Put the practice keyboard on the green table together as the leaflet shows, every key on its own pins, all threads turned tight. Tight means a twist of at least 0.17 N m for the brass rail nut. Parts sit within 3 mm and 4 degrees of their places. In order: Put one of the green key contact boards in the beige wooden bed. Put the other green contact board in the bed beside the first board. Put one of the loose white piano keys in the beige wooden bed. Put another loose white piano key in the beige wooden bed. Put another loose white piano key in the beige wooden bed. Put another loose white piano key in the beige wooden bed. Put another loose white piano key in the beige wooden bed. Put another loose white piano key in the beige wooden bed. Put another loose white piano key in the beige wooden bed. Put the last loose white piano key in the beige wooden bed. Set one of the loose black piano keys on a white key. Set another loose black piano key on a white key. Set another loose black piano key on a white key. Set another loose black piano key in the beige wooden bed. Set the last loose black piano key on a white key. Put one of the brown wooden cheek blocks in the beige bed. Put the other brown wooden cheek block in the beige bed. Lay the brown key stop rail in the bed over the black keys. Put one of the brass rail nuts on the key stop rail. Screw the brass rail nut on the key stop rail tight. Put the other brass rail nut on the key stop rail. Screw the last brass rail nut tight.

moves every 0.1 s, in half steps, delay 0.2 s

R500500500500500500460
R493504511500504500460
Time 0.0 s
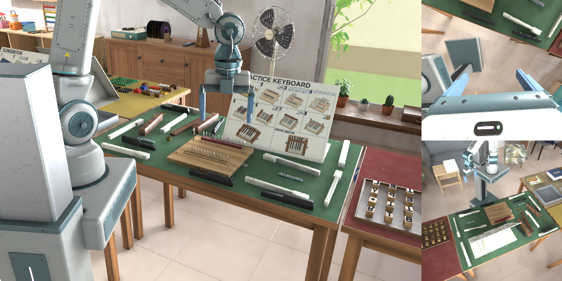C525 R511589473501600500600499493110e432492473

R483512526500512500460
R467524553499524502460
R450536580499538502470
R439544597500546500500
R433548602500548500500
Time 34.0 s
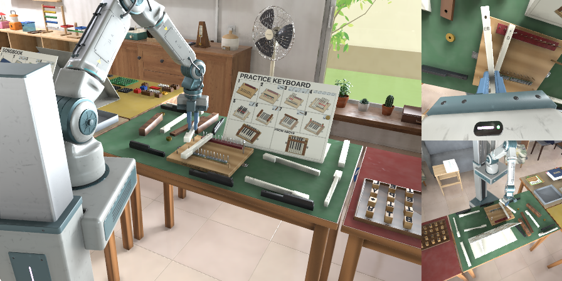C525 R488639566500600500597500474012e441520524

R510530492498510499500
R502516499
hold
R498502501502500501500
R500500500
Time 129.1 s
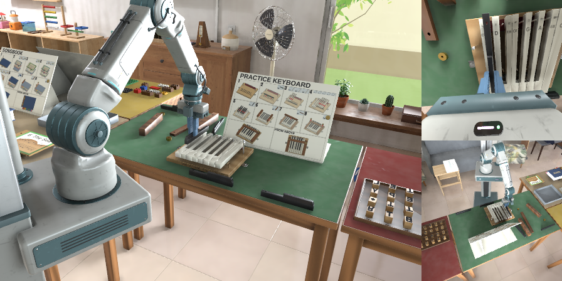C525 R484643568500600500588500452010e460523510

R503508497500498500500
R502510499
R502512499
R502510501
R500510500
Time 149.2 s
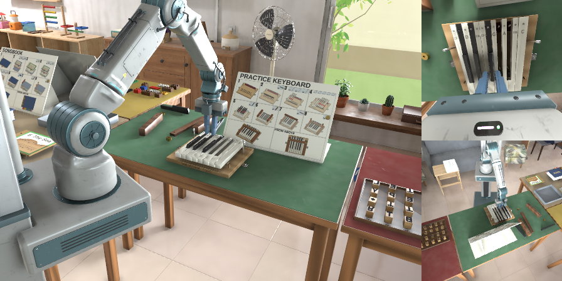C525 R501638560500600500589500454016e469522502

B511500517
B519501532
R499502502 B526501545
B532502555
R498500501 B538502563
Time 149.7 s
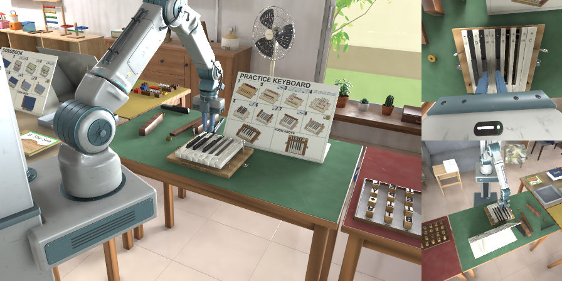C525 R496638571500600500592500461016e469522510

B543503571
B546503576
B548504580
B549504580
R499500502 B548504578
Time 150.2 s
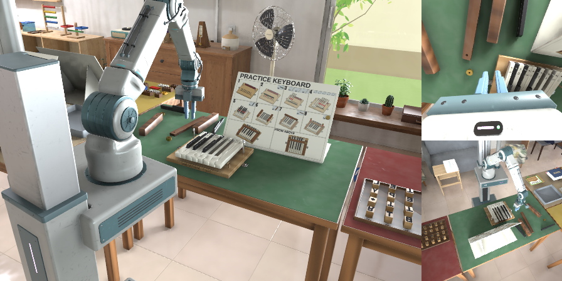C525 R474638604500600500599500486016e463522539

B546503573
B542503568
B537502562
B532502553
B526501541
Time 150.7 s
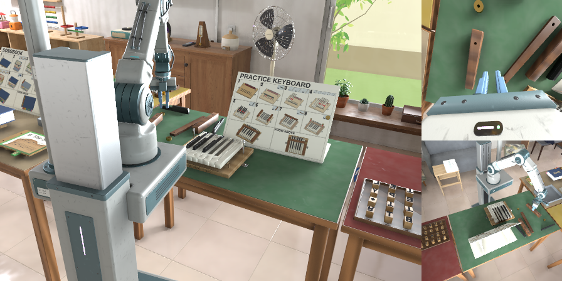C525 R443638632500600499599500513016e450522566

R502500499 B518501529
B510501516
R505498497
hold
hold
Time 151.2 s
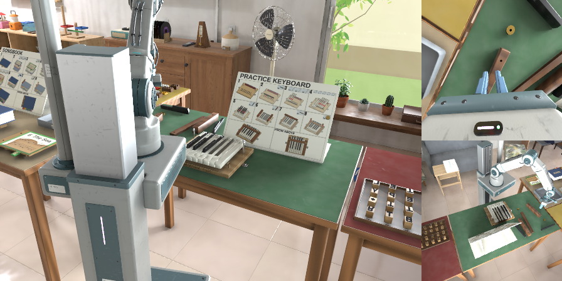C525 R431638640500600500598500522016e444522574

hold
hold
R516502519500488500506 B500500500
R536506543500472500500
R563512575500450500500
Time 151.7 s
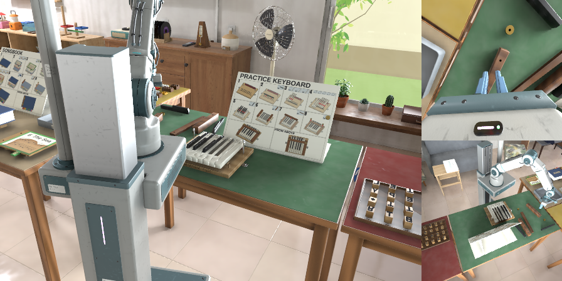C525 R432638641500600500597500524016e445522575

R580514596499436502500
R588516604499430502500
R584518602500432500500
R576520593500436500500
R566522584502444501500
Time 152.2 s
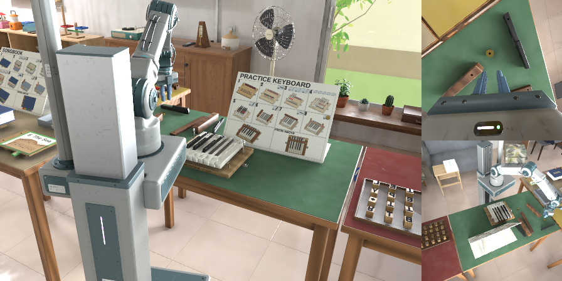C525 R452641664500600499571501571022e459542587

R548530559502460501500
R528532534502478499500
R510522515501490498500
hold
hold
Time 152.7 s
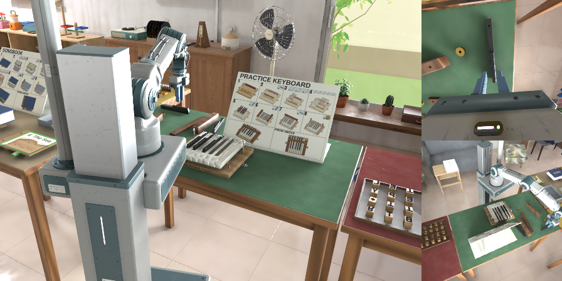C525 R462648678500600499546501589022e462563594

hold
hold
hold
hold
R500518500502502501500
R500538500
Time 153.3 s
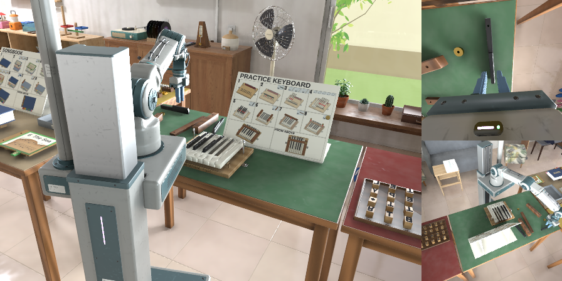C525 R462648678501600500546500589022e462563594

R500548500499502502500
R499542502
R498526499
hold
R500500500
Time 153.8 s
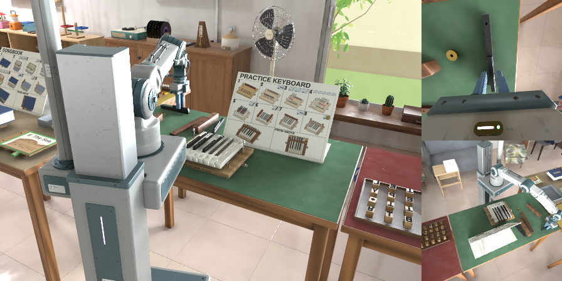C525 R462658678500600499547501588022e462569595

hold
hold
R500500500500500500478
hold
hold
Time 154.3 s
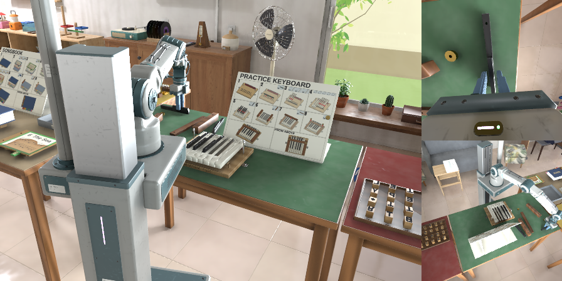C525 R462658678500600500547500588010e462569595

hold
R501496498
R501478498
R502456494500502500500
R509428473500510500500
R521412446500520500500
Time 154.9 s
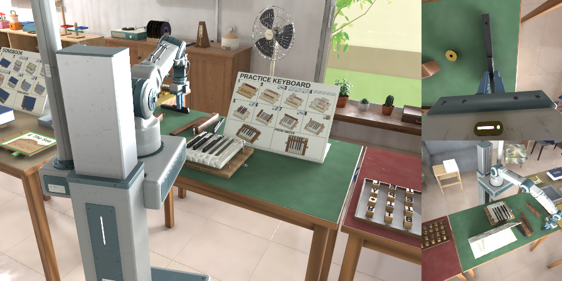C525 R462654677500600500547500588010e462565595

R532422413500532500500
R536448390500540500500
R541474378498544499500
R543486373498546499500
R543496373498546501500
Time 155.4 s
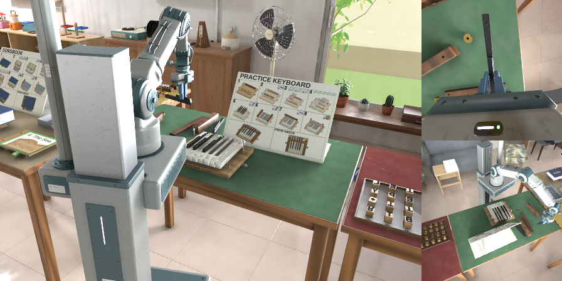C525 R469638659500600501567499574010e469534580

R543498373499546502500
R542500375500546500500
R542500375498546499500
R542500375498546499500
R544500375498546499500
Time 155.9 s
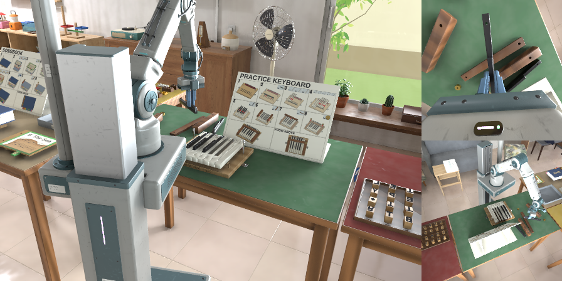C525 R482637623500600500593500537010e471515562

R544498375500544500500
R542498375499544502500
R542498375498546501500
R542500377498546499500
R538502382500542500500
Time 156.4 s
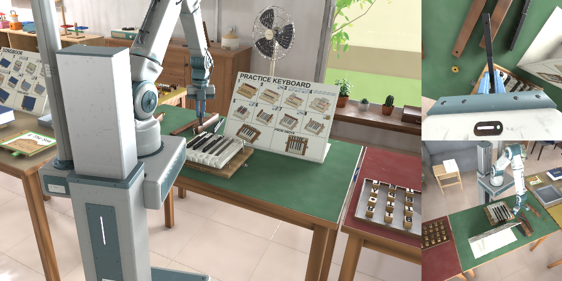C525 R493637594500600500600500501010e473505546

R537502388500540500500
R536504398498538499500
R531510409498534499500
R522520435498524499500
R513528460500514500500
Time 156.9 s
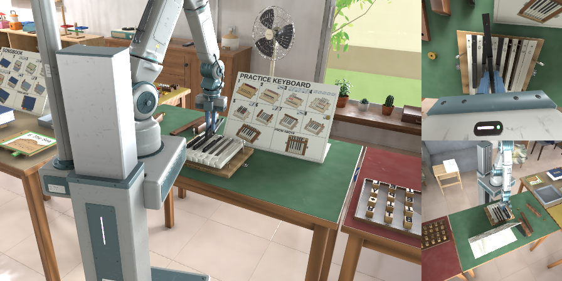C525 R503638565500600500593500464010e476501535

R507524483
R502514494500502500500
hold
R499502502
hold
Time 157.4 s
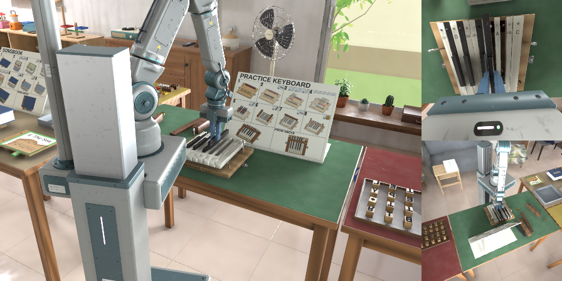C525 R506643557500600500590500456010e481503535

hold
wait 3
R502500499
R505500497500502500500
R505502495
R505506495500502500500
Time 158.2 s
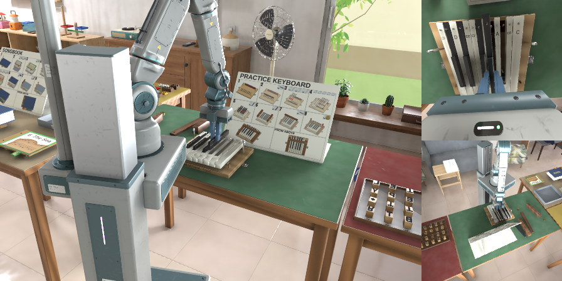C525 R506643557500600500589500455010e481503535

R503510497
R502512499
R500512500
R500510500
R500510500
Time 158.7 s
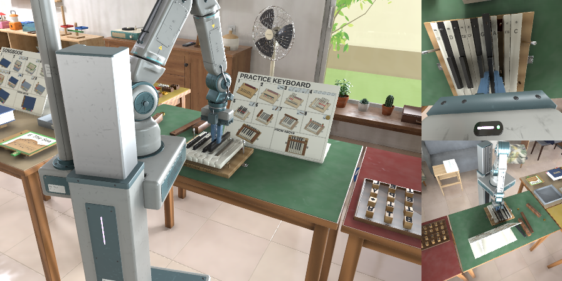C525 R507646556500600500589500454010e483505537

R500512500
R500512500
R499514498
R500512500
R500510500
